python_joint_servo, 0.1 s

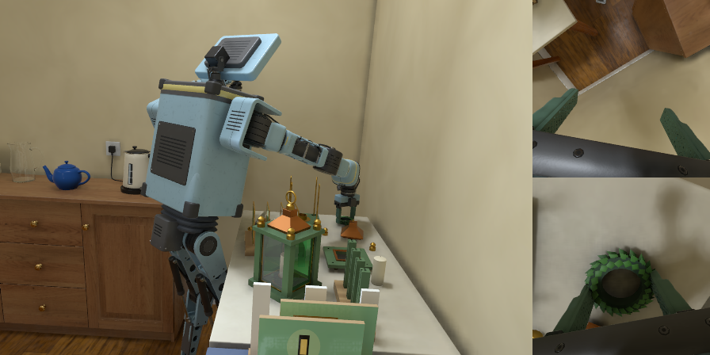R joints 80 21 -90 40 82 -69 -53, 597 -267 24, 1 0 -100, 96 -28 1, 70. L joints 125 58 -90 86 -79 110 -150, 469 397 446, 0 0 -100, 0 100 0, 110. Torso joints 501. Base. Camera -882 -1210 622, 69 69 -24, 71 -70 5
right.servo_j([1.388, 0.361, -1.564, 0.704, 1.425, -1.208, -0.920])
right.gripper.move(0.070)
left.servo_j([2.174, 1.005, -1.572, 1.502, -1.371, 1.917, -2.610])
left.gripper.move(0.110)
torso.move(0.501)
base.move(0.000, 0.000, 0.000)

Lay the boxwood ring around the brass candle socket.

right.servo_j([1.452, 0.431, -1.573, 0.851, 1.435, -1.273, -0.848])
right.gripper.move(0.060)
left.servo_j([2.175, 1.006, -1.572, 1.504, -1.371, 1.918, -2.609])
